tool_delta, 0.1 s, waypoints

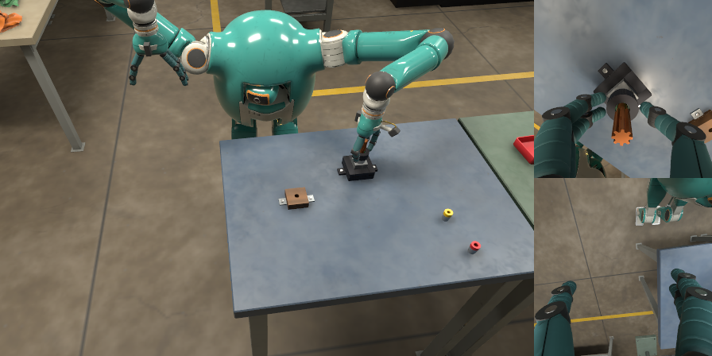R -310 659 958, 0 100 0, 100 0 5, 126, tips 0 -75 146, 12 74 147, -12 74 147. L 279 827 834, -2 100 1, -60 0 -80, 46, tips 0 32 145, 12 -31 146, -12 -32 147. Base. Camera 912, 0 75 66, 100 0 0

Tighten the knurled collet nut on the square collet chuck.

R500500500 L501500500499499394499t500500500i500499500m500501500
